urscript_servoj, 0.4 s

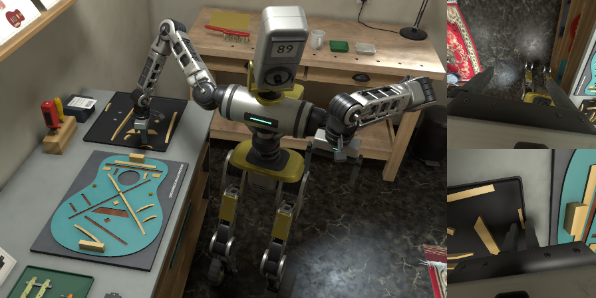R joints 47 137 -110 121 -82 32 -136, 23 -528 54, -1 0 -100, 95 32 -1, 16. L joints -11 135 39 103 138 -97 37, 341 265 425, 0 0 -100, 0 -100 0, 110. Torso joints 437. Base. Camera 1215 310 1181, -72 -29 -64, -39 92 3
servoj([0.8155, 2.3909, -1.9258, 2.1052, -1.4266, 0.5584, -2.3675]) # right
rq_move(218) # right
servoj([-0.1861, 2.3533, 0.6753, 1.8051, 2.4141, -1.6934, 0.6418]) # left
rq_move(0) # left
set_torso([0.437])
set_base([0.000, 0.000, 0.0000])

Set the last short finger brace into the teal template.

servoj([0.8439, 2.3296, -1.9950, 2.0771, -1.4926, 0.5016, -2.2950]) # right
servoj([-0.1854, 2.3519, 0.6749, 1.8054, 2.4137, -1.6939, 0.6415]) # left
